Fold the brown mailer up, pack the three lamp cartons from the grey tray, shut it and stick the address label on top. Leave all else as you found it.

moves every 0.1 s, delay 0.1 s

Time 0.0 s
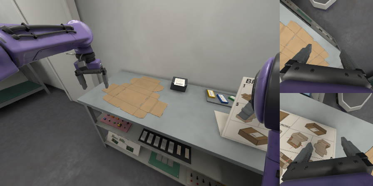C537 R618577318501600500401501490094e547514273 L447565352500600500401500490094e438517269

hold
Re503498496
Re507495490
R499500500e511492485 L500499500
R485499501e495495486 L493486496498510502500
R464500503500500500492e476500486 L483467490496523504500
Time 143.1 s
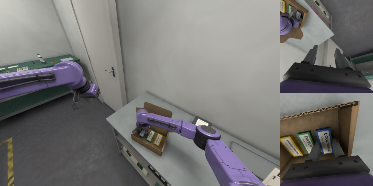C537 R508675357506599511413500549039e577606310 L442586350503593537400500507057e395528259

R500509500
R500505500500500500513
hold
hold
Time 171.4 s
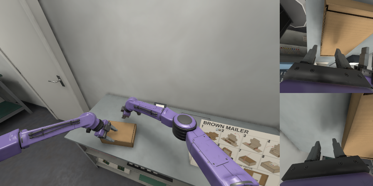C537 R467656384461588528492527404030e550592315 L458651337551586505514486598045e381577274

R540450484 L474453504
R531465487 L480466503
L488481502
hold
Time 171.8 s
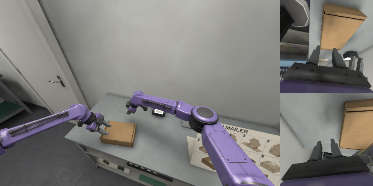C537 R478641380461588528492528404030e567582317 L451637338551586505514486598040e377572268

L498498501
R501500500
hold
hold
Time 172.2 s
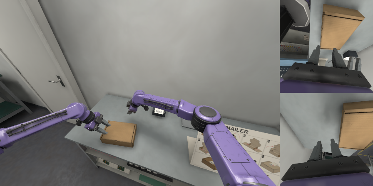C537 R479640379461588528492527404030e569581317 L450636338551586505514486598040e377571267

R527501503508504497503e523496498
R552503506515507493505e545493492
R574503508520509491500e561490486
R583500507522510490500e560490483
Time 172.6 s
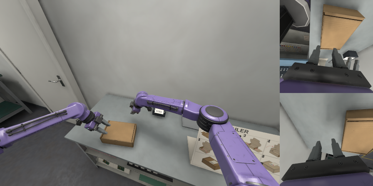C537 R488641381467586537489536407035e575580316 L450636338551586505514486598040e377571267

R585496508523510490500e558492479
R584494507524511490505e556496475
R584493508524511490500e553501472
R583495508526511489500e548506471
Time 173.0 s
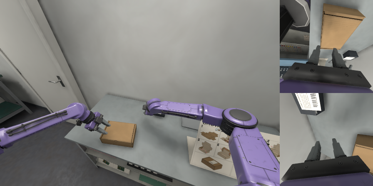C537 R515640384481577561485559421040e594577310 L450637338551586505514486598040e376571267

R579505508528513487500e537515475 Le500501500
R568514507530513487500e525522481
R546515504523510490500e513521489
hold
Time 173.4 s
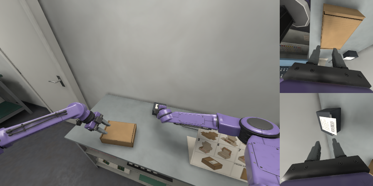C537 R539642386499556583485582444040e607581302 L450636338551586505514486598040e376571267

R508503501
hold
R501501500
hold
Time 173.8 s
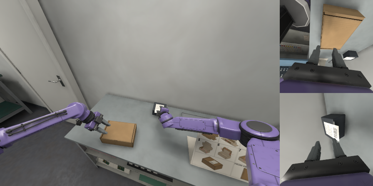C537 R543643387503549587486586452040e609584300 L450636338551586505514486598040e377571267

R500506500
R499516501
R498526502501499500497
R498531503
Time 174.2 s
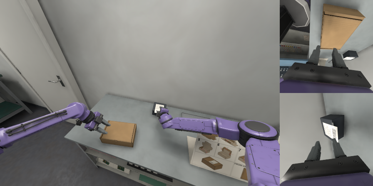C537 R542645387503549587486586452040e608584301 L450636338551586505514486598040e377571267

R499532505500498500497
R499530509
R499527515500499500496
R500521522
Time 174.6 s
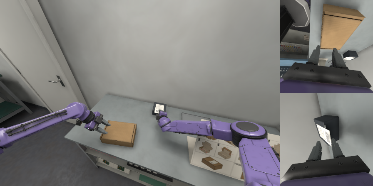C537 R542656389502549587487586451030e605588303 L450636338551586505514486598040e376571267

R500514522
R500508515
hold
hold
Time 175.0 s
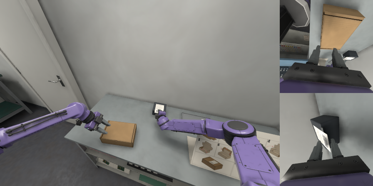C537 R542660395502549587487587452030e601590305 L450636338551586505514486598040e377571267

hold
R501499500500500500470
hold
hold
R500500500
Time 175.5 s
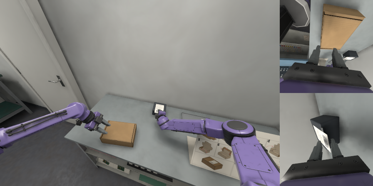C537 R542660395502549587487587452030e600590306 L450636338551586505514486598040e377571267

hold
hold
hold
hold
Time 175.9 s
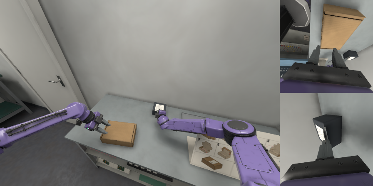C537 R542658396502547588488588454000e601590306 L450636339551586505514486598040e377572268

hold
hold
R500507497 L500500501
R499499494
